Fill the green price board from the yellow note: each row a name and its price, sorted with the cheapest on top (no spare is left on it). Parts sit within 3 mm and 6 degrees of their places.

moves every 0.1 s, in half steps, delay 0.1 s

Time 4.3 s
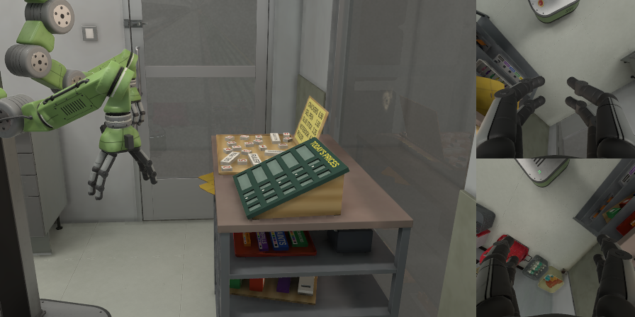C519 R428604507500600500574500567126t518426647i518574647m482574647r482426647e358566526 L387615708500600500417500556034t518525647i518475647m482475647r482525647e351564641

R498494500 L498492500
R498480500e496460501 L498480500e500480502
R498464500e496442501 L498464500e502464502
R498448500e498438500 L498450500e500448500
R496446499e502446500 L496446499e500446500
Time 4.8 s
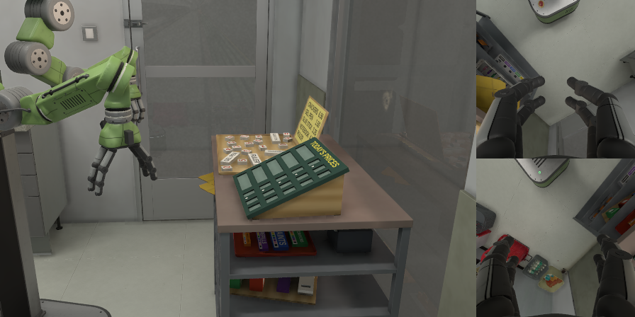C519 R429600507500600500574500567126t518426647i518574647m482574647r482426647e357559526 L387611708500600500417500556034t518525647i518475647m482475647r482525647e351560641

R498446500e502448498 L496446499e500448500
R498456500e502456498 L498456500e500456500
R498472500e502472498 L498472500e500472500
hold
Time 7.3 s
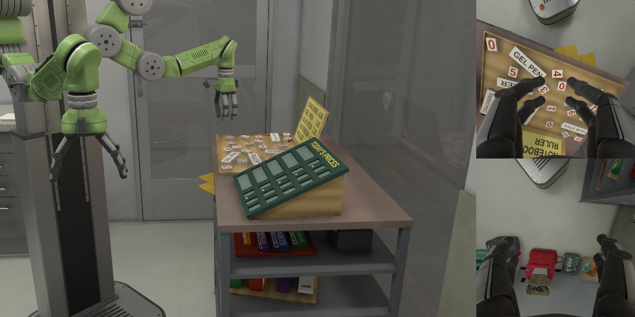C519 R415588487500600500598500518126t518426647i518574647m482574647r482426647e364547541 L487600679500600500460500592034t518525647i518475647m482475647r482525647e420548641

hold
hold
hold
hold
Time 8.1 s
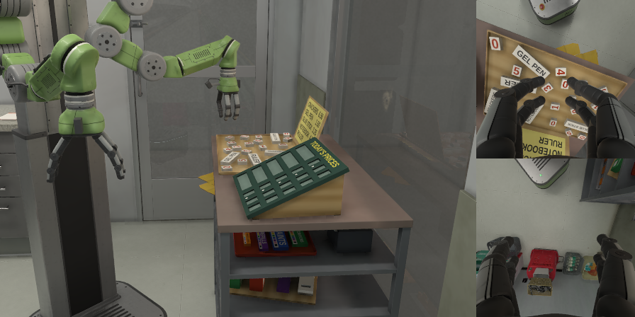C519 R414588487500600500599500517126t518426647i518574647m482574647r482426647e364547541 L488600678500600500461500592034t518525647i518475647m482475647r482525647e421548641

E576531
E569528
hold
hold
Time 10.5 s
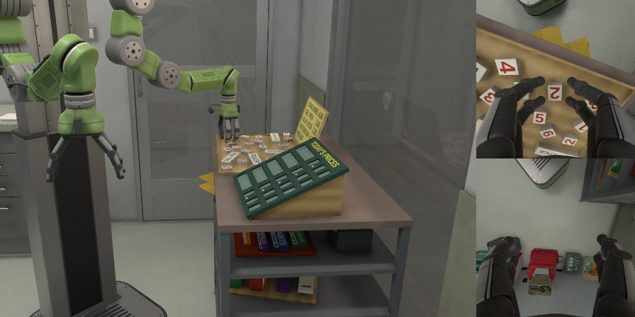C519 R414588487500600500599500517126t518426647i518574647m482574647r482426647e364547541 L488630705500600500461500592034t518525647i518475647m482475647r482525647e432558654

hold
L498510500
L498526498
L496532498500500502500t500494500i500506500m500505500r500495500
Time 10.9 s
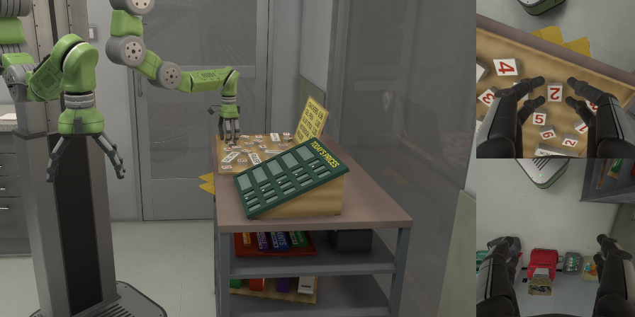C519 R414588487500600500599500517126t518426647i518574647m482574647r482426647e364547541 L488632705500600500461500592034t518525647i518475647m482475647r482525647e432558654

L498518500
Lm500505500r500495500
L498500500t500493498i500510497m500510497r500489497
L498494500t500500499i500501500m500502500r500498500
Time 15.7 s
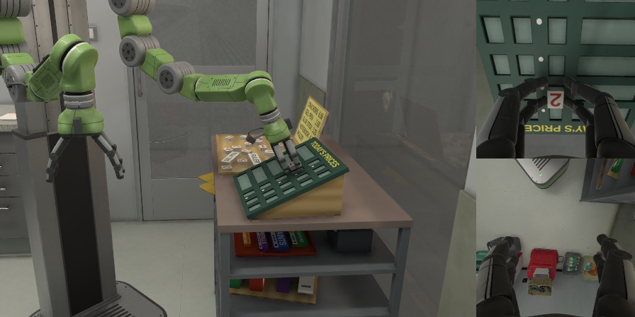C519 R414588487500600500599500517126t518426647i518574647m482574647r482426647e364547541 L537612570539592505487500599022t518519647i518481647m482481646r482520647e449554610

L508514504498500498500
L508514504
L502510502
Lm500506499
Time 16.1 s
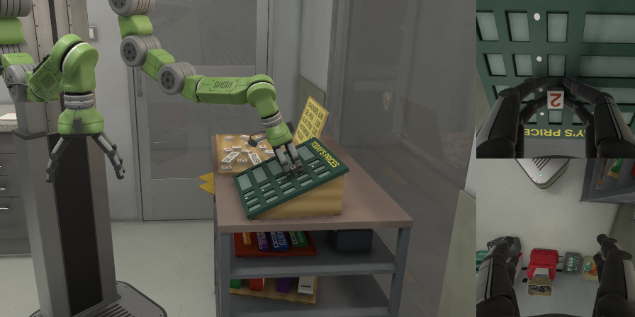C519 R414588487500600500599500517126t518426647i518574647m482574647r482426647e364547541 L539614570539592504487501599022t518519647i518481647m482480646r482520646e449554610

hold
hold
L498500502
L496498502
L498498502502500500500r500493499
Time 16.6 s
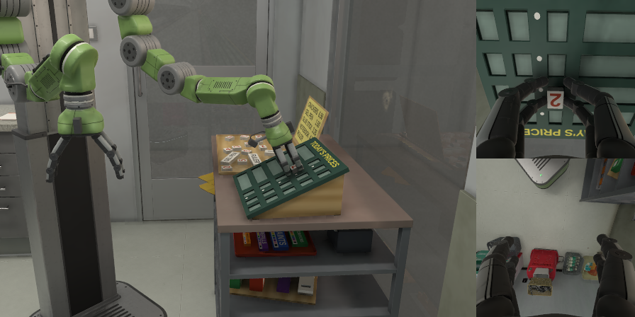C519 R414588487500600500599500517126t518426647i518574647m482574647r482426647e364547541 L539614570540592504487501599022t518519647i518481647m482480647r482519646e449554610

L500498502504498500500
hold
L500500500
Lm500507498
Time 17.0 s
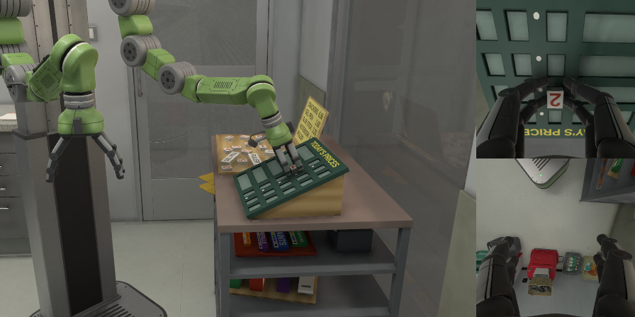C519 R414588487500600500599500517126t518426647i518574647m482574647r482426647e364547541 L539614570540592506486499599022t518519647i518481647m482480647r482519647e450554609

L498502502r500493498
hold
hold
Lt500505500i500495500m500502499r500499498
Lm500501499r500500498
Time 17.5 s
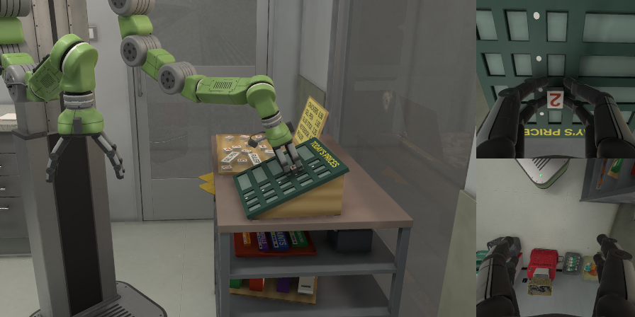C519 R414588487500600500599500517126t518426647i518574647m482574647r482426647e364547541 L539614570540592506486499599022t518519647i518481647m482480647r482519647e450554609

Lm500500499r500500498
Lm500499499r500500499
L498498502t500502500i500497500m500496500r500502500
L498496502i500497500m500496500r500503500
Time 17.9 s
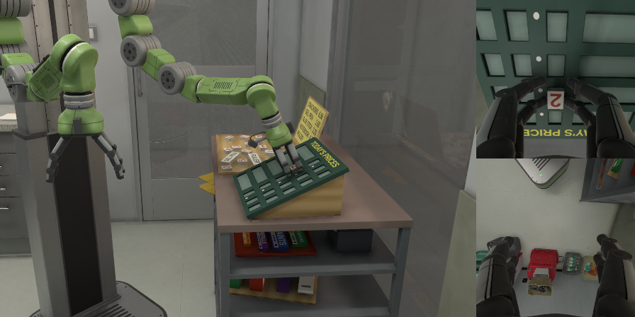C519 R414588487500600500599500517126t518426647i518574647m482574647r482426647e364547541 L539614570540592506486499599032t518524647i518476646m482480646r482521645e450554609

L494488500i500497500m500496500r500504500
L490476498i500499500m500497501r500504501
L478470511500498502500t500503500i500497500m500495501r500505501
L467472535496492502500
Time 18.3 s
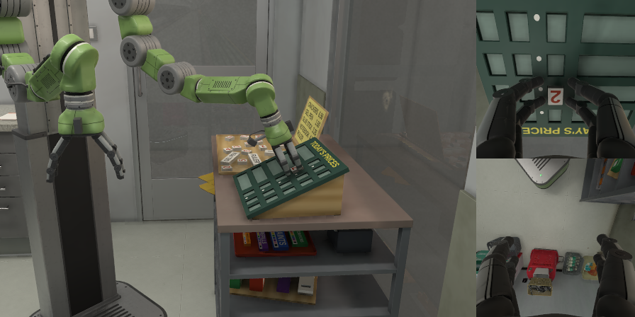C519 R414588487500600500599500517126t518426647i518574647m482574647r482426647e364547541 L538612570539592506486499599036t518526647i518474646m482475646r482525646e449554610

Re502502498 L458484563492484504500e463508539
L453498584490476508500
L453508596488470510500
L455516597486468512500
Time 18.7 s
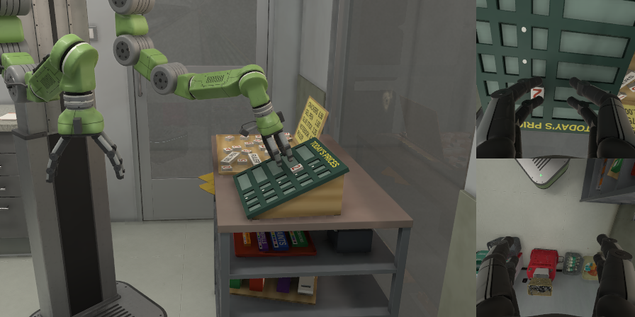C519 R414588486500600500599500517126t518426647i518574647m482574647r482426647e364547541 L530609581536593506477503597041t518529647i518471647m482472647r482528646e441555617

L457516595488466512500
L455516595490466512500
L455516595490468510500
L455516597490468510500
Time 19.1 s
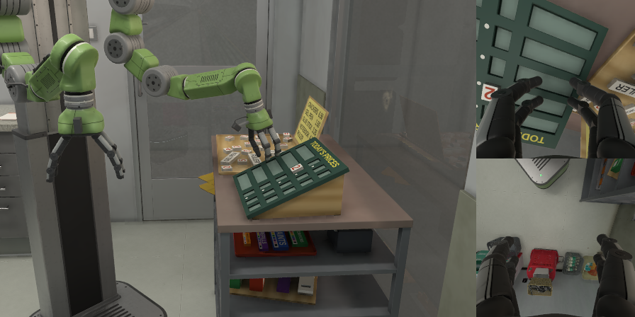C519 R414588487500600500599500517126t518426647i518574647m482574647r482426647e364548541 L521612600527596505455509589042t518529647i518471647m482471647r482528646e433559627

L455514597490466512500
L455514595492466512500
L457516595494466512500
L457518595494466512500
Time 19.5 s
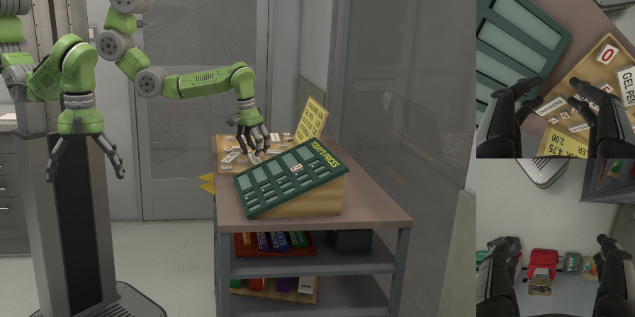C519 R414588487500600500599500517126t518426647i518574647m482574647r482426647e364548541 L512615620519598503435510575042t518529647i518471647m482471647r482528646e424561633

L457518595494466512500
L455518595494466512500
L455516595496466512500
L455520595498468512500
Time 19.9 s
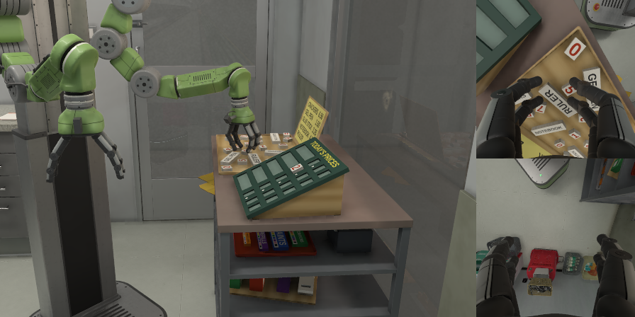C519 R414588487500600500599500517126t518426647i518574647m482574647r482426647e364548541 L503619639510600501418508557042t518529647i518471647m482471647r482528646e419562636

L459524589498470512500
L464528577498474510500
L474532557500482508500
L485536530500490504500
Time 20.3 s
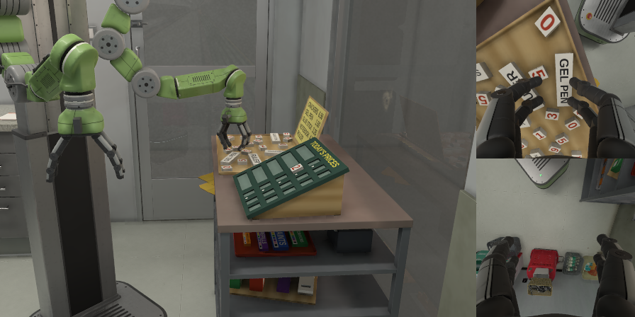C519 R414588487500600500599500517126t518426647i518574647m482574647r482426647e364548541 L494624657502600499407502538042t518529647i518471647m482471647r482528646e419562637

L492528512502496502500
L496514504
hold
hold
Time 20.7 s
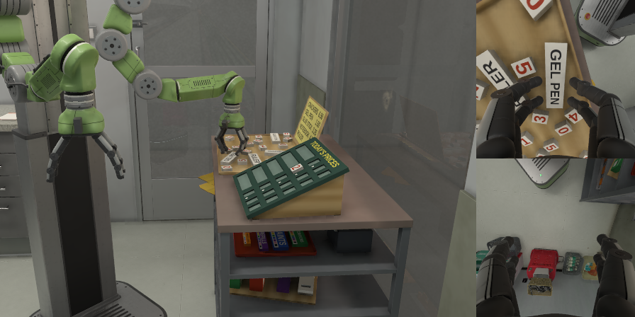C519 R414588487500600500599500517126t518426647i518574647m482574647r482426647e364548541 L492630661500600500406500533042t518529647i518471647m482471647r482528646e419564638

hold
L498516500
L500532500t500497500i500503500m500503500r500498500
L500528500t500495500i500505500m500505500r500495500
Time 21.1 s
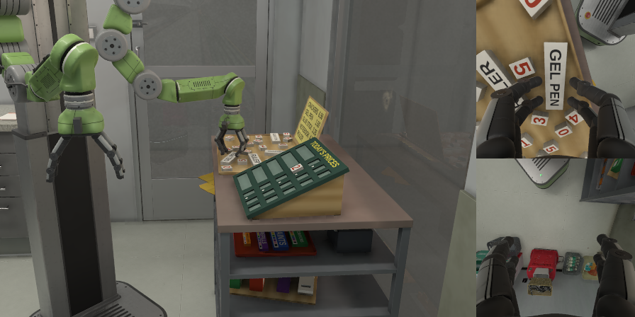C519 R414588487500600500599500517126t518426647i518574647m482574647r482426647e364548541 L492632661499600500406499533041t518529647i518471647m482471647r482528646e419564638

L500512500t500495500
Lt500496499i500505499m500505499r500495499
L496498500t500488496i500517495m500517495r500483495
L496490500t500481493i500527489m500527489r500473489
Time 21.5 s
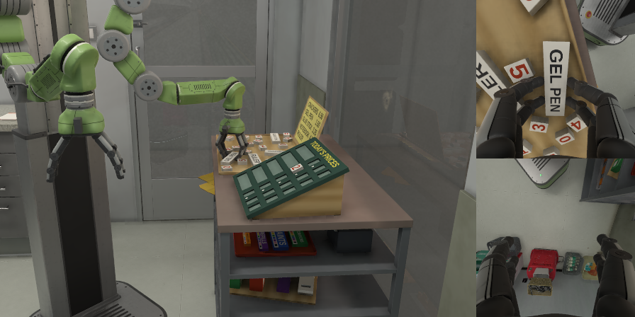C519 R414588487500600500599500517126t518426647i518574647m482574647r482426647e364548541 L492635661500600500406500534032t518524646i518475646m482476646r482524646e420565638

L498478500i500525490r500475490
L498462502t500485495i500522492m500522492r500479492
L500452502t500488496i500518494m500519494r500482494
L500464500t500489497i500516495m500516495r500484495
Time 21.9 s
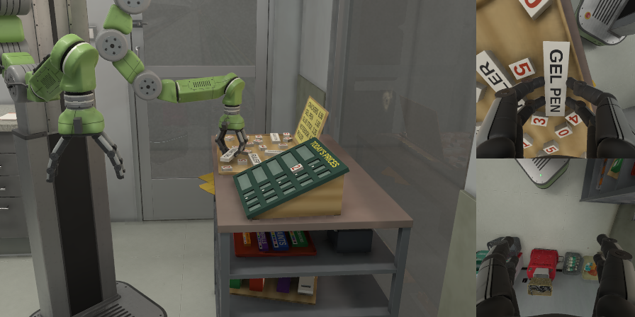C519 R414588487500600500599500517126t518426647i518574647m482574647r482426647e364548541 L492630662500600500406500534029t518522646i518477646m482477646r482523646e419564638

Lt500490496i500515495m500515495r500485495
Lt500491497i500514496m500514496r500486496
L498498502i500513496m500513496r500487496
L500496500500502500500
L512488486500512498500
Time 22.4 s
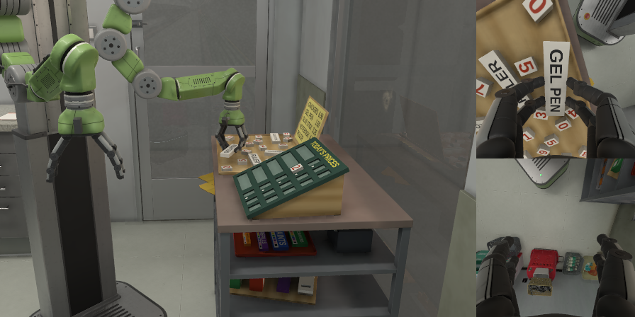C519 R414588487500600500599500517126t518426647i518574647m482574647r482426647e364548541 L492627661500600500406500534030t518523646i518477646m482477646r482523646e419563638

L525478467500526496500
L537472453502544492500
L540470447502558490500
L542470443504568490500
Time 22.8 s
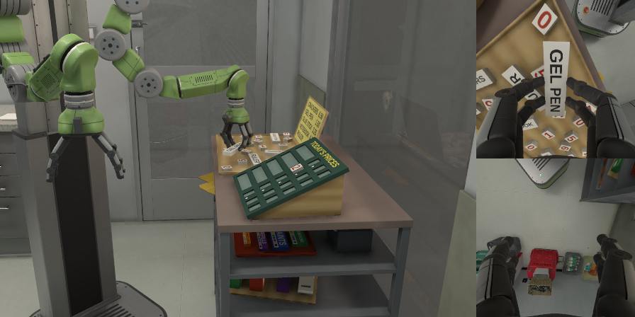C519 R414588487500600500599500517126t518426647i518574647m482574647r482426647e364548541 L498623654503600501416502554030t518523646i518477646m482477646r482523646e421562637

L546468439506572490500
L546470439508574488500
L548470438510574488500
L548472436512574490500
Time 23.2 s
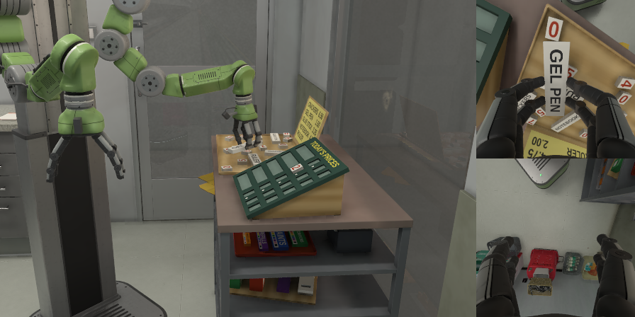C519 R414588487500600500599500517126t518426647i518574647m482574647r482426647e364548541 L508617642512599502454503589030t518523646i518477646m482477646r482523646e424561636

L548472436512574490500
L548472436514574490500
L546472437516574490500
L548472436518574489500
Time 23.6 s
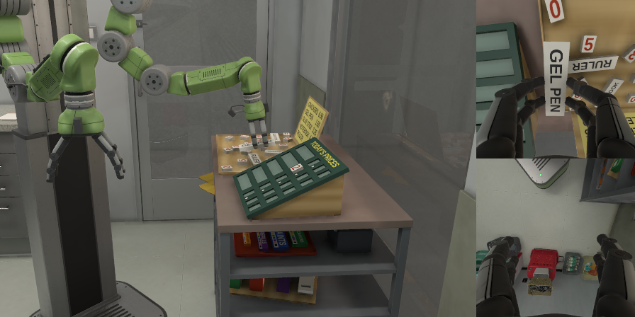C519 R414588487500600500599500517126t518426647i518574647m482574647r482426647e364548541 L519612629520598504505495600030t518523646i518477646m482477646r482523646e429559634

L546474437518572489500
L548474436520572489500
L548474436522572489500
L548474438524570491500
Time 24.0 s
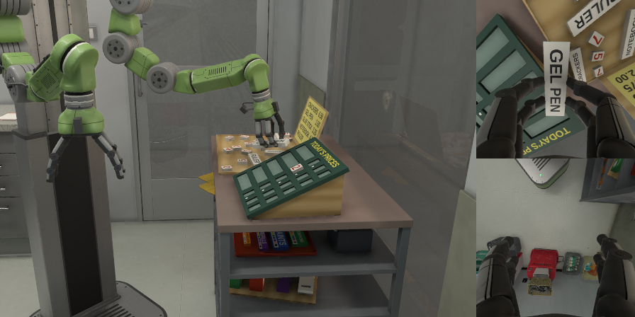C519 R414588487500600500599500517126t518426647i518574647m482574647r482426647e364548541 L530607615529596505553480583030t518523646i518477646m482477646r482523646e436557630

L548476436526570491500
L548478436526570491500
L548482438526568491500
L546488447524558491500
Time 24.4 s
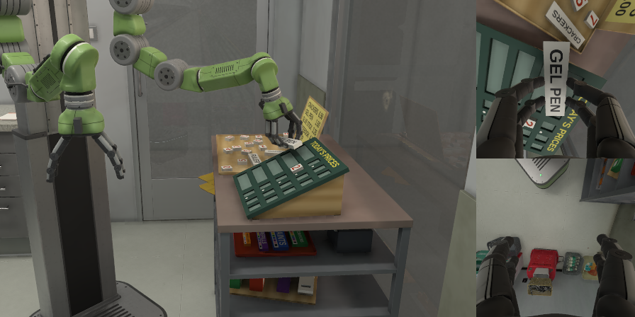C519 R414588487500600500599500517126t518426647i518574647m482574647r482426647e364548541 L540602602537593506583464543030t518523646i518477646m482477646r482523646e444553624

L541498455520546493500
L533512473512528496500
L524522487506514498500
L512518498
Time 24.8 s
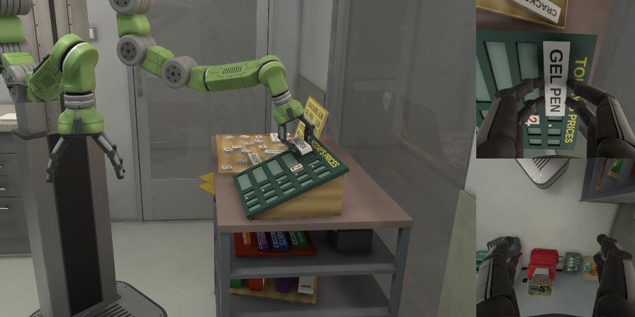C519 R414588486500600500599500517126t518426647i518574647m482574647r482426647e364548541 L549603594541591506590458513030t518523646i518477646m482477646r482523646e450551619

L502506502
hold
hold
hold
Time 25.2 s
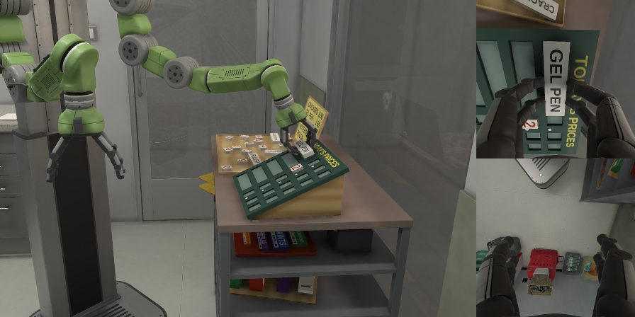C519 R414588487500600500599500517126t518426647i518574647m482574647r482426647e364548541 L550605594542591506590458512030t518523646i518477646m482477646r482523646e452551619

hold
R498496500 L500500502
L502504502
L502506502
L500506502
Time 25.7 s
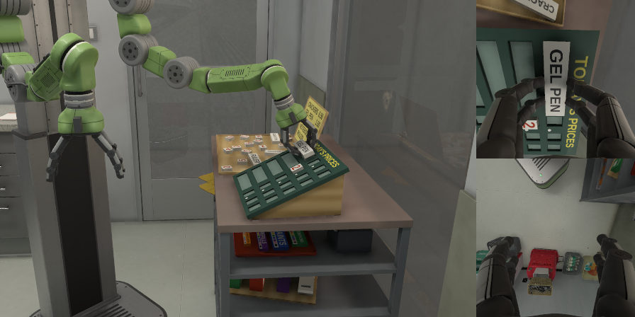C519 R414588486500600500599500517126t518426647i518574647m482574647r482426647e364547541 L550606594542591506590458512030t518523646i518477646m482477646r482523646e452551619

L500502502500502498500
hold
hold
hold
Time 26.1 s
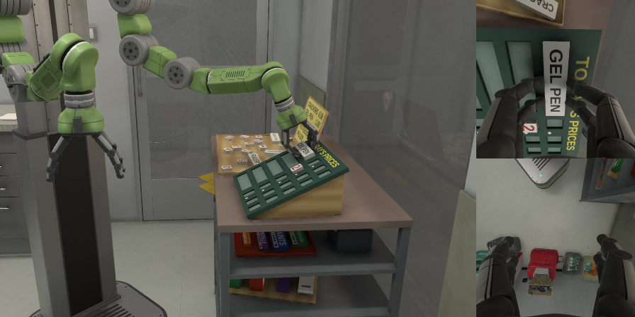C519 R414588487500600500599500517126t518426647i518574647m482574647r482426647e364547541 L551607594542590506590457511030t518523646i518477646m482477646r482523646e452551619

hold
hold
L498500500
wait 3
L496500502t500496499i500507498m500507498r500493498
Lt500499500i500501500m500501500r500499500
Lt500501500i500499500m500499500r500501500
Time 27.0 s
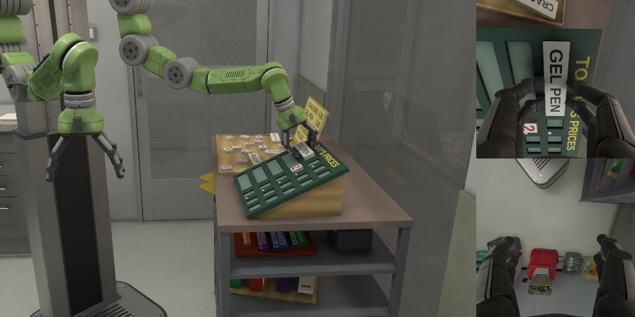C519 R414588487500600500599500517126t518426647i518574647m482574647r482426647e364547541 L551607594543590506590457511030t518523646i518477646m482477646r482523646e452551619

Lt500501500i500498500m500498500r500501500
R498498502 Lt500502500i500498500m500498500r500502500
Lt500502500i500497500m500497500r500502500
hold
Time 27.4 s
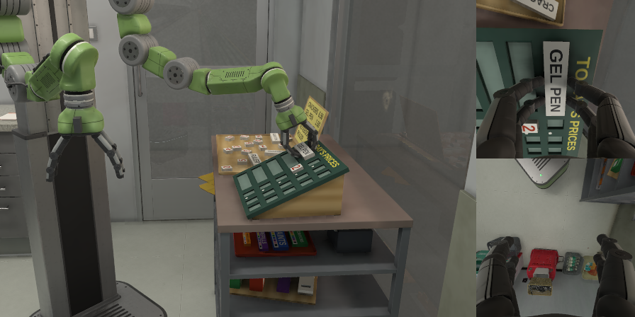C519 R414588487500600500599500517126t518426647i518574647m482574647r482426647e364547541 L551607594543590506590457511034t518525647i518475646m482475646r482525646e452551619

hold
L498498500t500502500i500496500m500496500r500503500
L496496500
L492488500r500502500
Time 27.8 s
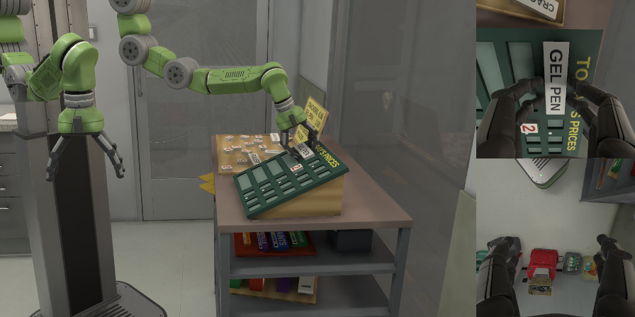C519 R414588487500600500599500517126t518426647i518574647m482574647r482426647e364547541 L551607594542590506590457511040t518528647i518471646m482472646r482528646e452551619

L488476500t500501500i500499500m500499500
L482464511500502502500t500497500i500504500m500504500r500496500
L479456533504506506500
L476464563508510510500
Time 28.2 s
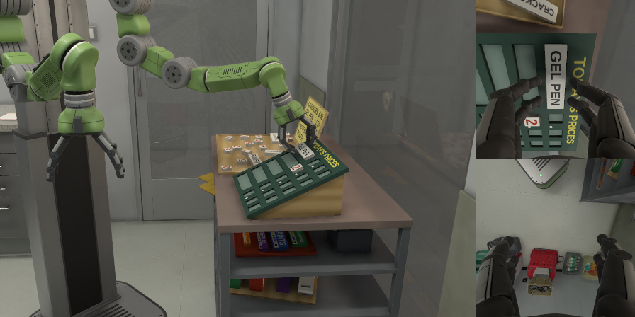C519 R414588487500600500599500517126t518426647i518574647m482574647r482426647e364547541 L548602595542591506590458510039t518527647i518472646m482472646r482527646e450551620

L477480589512516514500t500496499i500505499m500504499r500495499
L479500607513520518500t500490497i500514497m500514497r500486496
L481512611513520520500t500499500i500501500m500501500r500498500
L485524609513520520500t500504501i500497501m500497501r500505501
